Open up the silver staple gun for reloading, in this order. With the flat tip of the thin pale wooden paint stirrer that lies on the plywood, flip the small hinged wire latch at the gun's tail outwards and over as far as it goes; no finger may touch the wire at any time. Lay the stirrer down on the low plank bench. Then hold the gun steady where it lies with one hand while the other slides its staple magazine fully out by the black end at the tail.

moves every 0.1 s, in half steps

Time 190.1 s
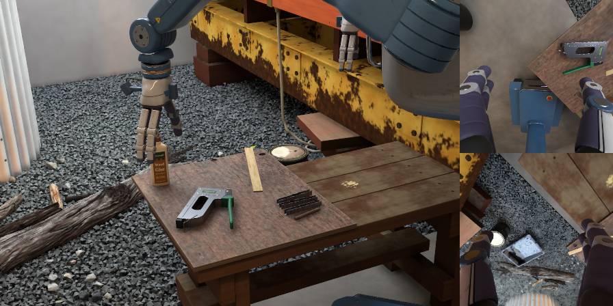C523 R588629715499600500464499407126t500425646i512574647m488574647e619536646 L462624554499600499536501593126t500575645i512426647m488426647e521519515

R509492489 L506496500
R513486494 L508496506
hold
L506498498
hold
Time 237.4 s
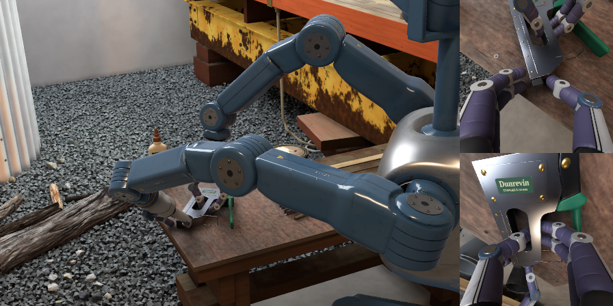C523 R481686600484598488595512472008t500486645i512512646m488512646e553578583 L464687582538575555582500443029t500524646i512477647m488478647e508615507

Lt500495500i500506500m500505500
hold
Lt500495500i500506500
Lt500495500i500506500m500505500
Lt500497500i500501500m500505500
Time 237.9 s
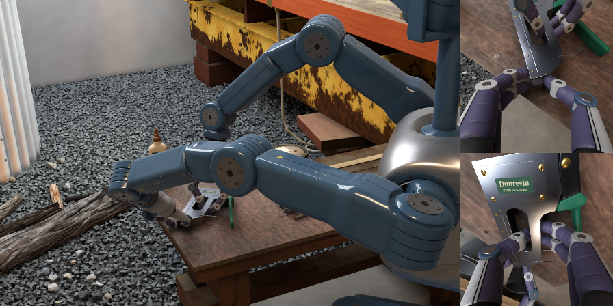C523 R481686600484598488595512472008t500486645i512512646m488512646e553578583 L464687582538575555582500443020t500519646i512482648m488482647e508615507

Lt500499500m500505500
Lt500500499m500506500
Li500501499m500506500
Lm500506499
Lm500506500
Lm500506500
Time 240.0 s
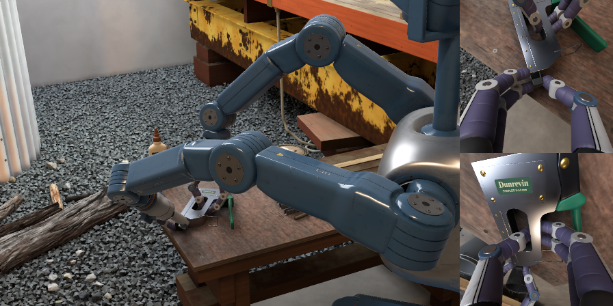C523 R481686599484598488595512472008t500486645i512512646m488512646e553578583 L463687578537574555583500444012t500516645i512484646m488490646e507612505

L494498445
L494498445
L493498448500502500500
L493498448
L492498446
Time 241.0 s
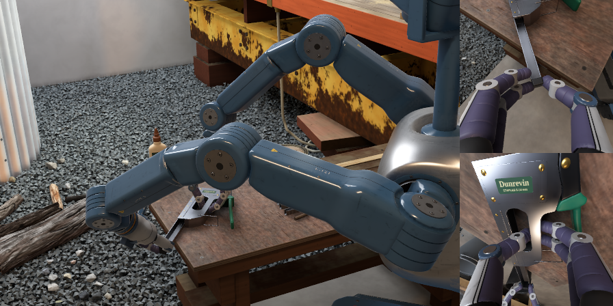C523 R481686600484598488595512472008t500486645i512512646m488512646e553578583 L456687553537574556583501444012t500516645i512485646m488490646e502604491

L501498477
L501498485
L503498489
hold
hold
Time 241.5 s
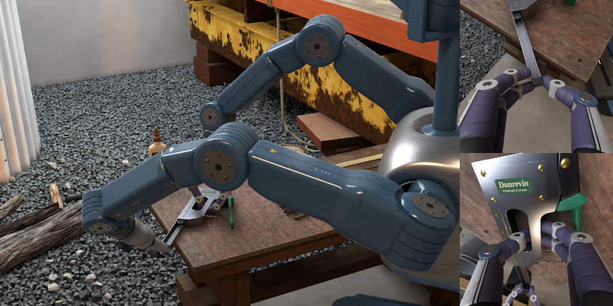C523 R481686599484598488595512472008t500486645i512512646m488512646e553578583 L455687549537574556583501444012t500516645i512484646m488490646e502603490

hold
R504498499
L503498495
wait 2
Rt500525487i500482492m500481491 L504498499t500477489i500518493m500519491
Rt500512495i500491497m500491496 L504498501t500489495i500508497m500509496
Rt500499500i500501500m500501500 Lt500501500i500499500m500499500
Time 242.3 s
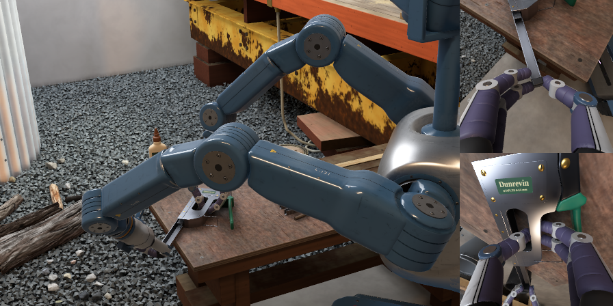C523 R481686599484598488595512472009t500486645i512512646m488512646e553578583 L455687550537574556583501444012t500516645i512484646m488490646e502603490

Rt500497500i500502500m500503500 Lt500503500i500497500m500497500
Rt500496500i500504500m500504500 Lt500504500i500496500m500496500
Rt500495500i500506500m500506500 Lt500512500i500488500m500483500
L503492495t500513500i500488500
L503486489t500507500i500493500m500488500
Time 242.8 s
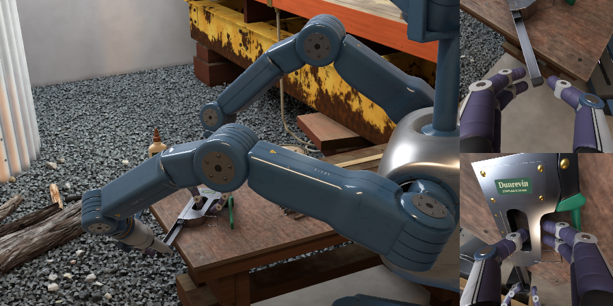C523 R481686599484598488595512472021t500480646i512518647m488518646e553578583 L455687549538574555583500444035t500527645i512474646m488477646e502604490

R502492499 L499474477
R503484501 L496462470
R504474501 L494440462
R504466501 L494422458
R505450503 L494408458
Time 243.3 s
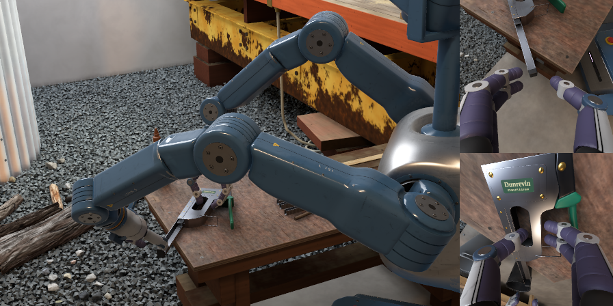C523 R481682600484598488595512472023t500479646i512519647m488519646e555576583 L453676542537574556583501444040t500529645i512472646m488472646e503596484

R504434505 L494408458
R506422504 L497426465
R506418504 L498448475
R503430503 L503474489500500500500
R503450501 L503490495
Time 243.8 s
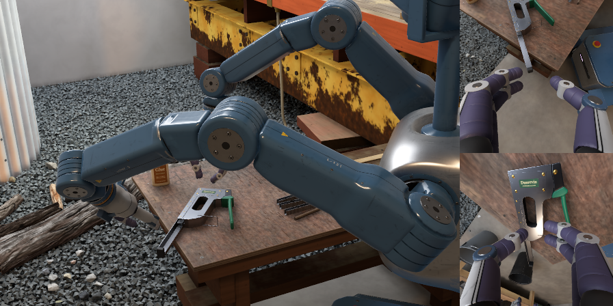C523 R482664601484598488595512472023t500479646i512519647m488520646e561568582 L451660535537574556583501444040t500529645i512472646m488472646e505588478

R504476501
hold
hold
hold
hold
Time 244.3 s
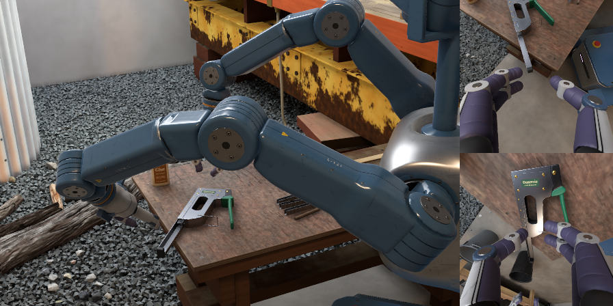C523 R482661601484598488595512472023t500479646i512519647m488520646e562567581 L451660535537574556583501444040t500529645i512472646m488472646e505588478

hold
hold
hold
hold
hold
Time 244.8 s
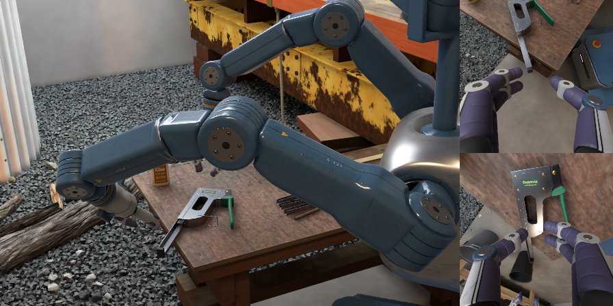C523 R482661601484598488595512472023t500479646i512519647m488520646e562568581 L451660535537574556583501444040t500529645i512472646m488472646e505588478

done
